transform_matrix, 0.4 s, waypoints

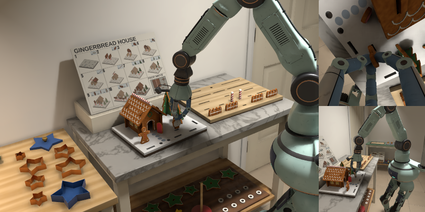R 460 -19 947, 13 4 -99, -12 -99 -5, 3, tips 0 -8 145, 12 7 147, -7 2 144. Camera 101 1226 1628, 30 -85 -44, -95 -31 -5
matrix: 0.985 -0.118 0.127 0.460 -0.124 -0.992 0.038 -0.019 0.122 -0.053 -0.991 0.947; gripper: 0.003; thumb: 0.000 -0.008 0.145; index: 0.012 0.007 0.147; middle: -0.007 0.002 0.144

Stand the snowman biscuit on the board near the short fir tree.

matrix: 0.988 -0.074 0.136 0.460 -0.078 -0.997 0.026 -0.019 0.133 -0.036 -0.990 0.941; gripper: 0.000; thumb: 0.000 0.001 0.140; index: -0.003 -0.002 0.138; middle: 0.003 0.000 0.139
